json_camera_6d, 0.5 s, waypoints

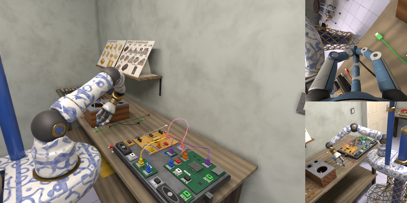R -340 140 1103, -51 85 -15, 55 46 70, 1, tips 0 -9 146, 8 3 147, -7 4 146. Base. Camera 588, 2 -94 -33
{"arm": {"position": [-0.340, 0.140, 1.103], "rotation": [-0.659, -0.270, 0.702, 0.551, 0.461, 0.695], "gripper": 0.001, "thumb": [0.000, -0.009, 0.146], "index": [0.008, 0.003, 0.147], "middle": [-0.007, 0.004, 0.146]}, "base": [0.000, 0.000, 0.000]}

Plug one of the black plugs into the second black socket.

{"arm": {"position": [-0.321, 0.025, 1.068], "rotation": [-0.660, -0.266, 0.703, 0.732, -0.016, 0.682], "gripper": 0.000, "thumb": [0.000, -0.002, 0.142], "index": [0.001, -0.007, 0.140], "middle": [-0.006, 0.003, 0.145]}, "base": [0.000, 0.000, 0.000]}
